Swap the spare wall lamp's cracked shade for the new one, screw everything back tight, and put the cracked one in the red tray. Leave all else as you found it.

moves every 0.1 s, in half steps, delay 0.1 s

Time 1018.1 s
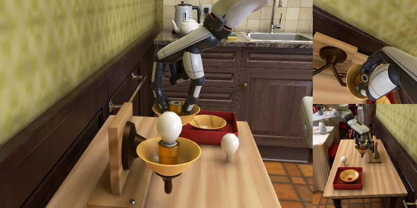C520 R512568433500600499415500552031t521540676i534592678m509592678r486560580l469560572e625464475

R501496503503542499500
R501496503501540498500
R501496503500540500500
R503496503500534500500
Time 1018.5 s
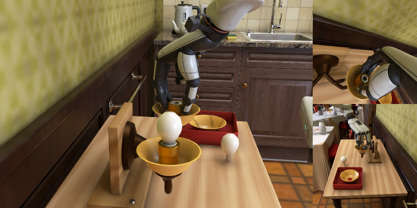C520 R512568433500600500435500576031t518540676i534591678m510593678r486560580l469560572e618469469

R503496503501522498500t508522494m499489496r499501499
R501496503501514498500
R501496503501514498500
R501496503500514500500
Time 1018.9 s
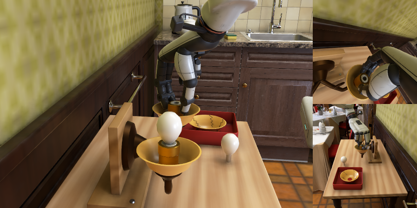C520 R512568433500600500449500586030t517540676i534591678m509592678r485561579l469560572e614472465

R501496503500514500500t510522494r500501500
R503496503500514500500
R501496503500514500500
R502498501500496500500
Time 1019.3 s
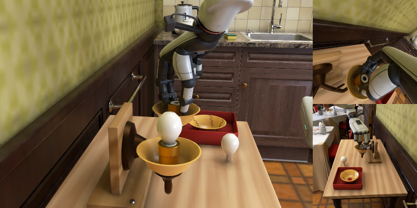C520 R512568433500600500457500590030t518540676i534591678m509592678r486561579l469560572e612474464

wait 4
Rt506513497i499494498m499494498
Rt501502500i500499500m500499500
R501498503500500500500t500499500i500501500m500501500
R501496503500498500500t500499500i500501500m501501500
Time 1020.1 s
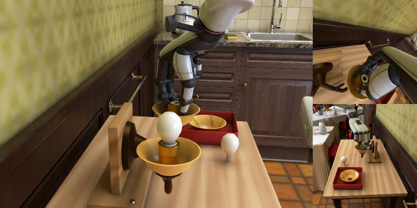C520 R512568433500600500453500588032t519539677i534592678m508593678r486561579l469560572e613473464

R502488501500494500500t500499500i500502500m500502500
R504476501500488500500t500498500i500503500m500503500
R514456503500478500500t501493500i500508500m500508500r500498503l501498503
R529442502500474500500t501489500i499511500m500511500r500499505l500498505
